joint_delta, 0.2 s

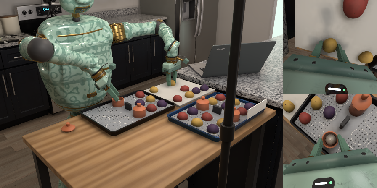R joints 112 19 -116 137 -154 67 -114, 354 19 62, 36 43 -83, 78 -63 0, 48. L joints 114 90 -118 126 111 -95 73, 350 410 27, 1 0 -100, 14 -99 0, 45. Torso joints 299. Base. Camera 1386 -701 596, -70 60 -39, 66 75 -3

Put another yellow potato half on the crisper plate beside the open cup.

R529522505510565505485488 L508490515518524475536497 B500500500
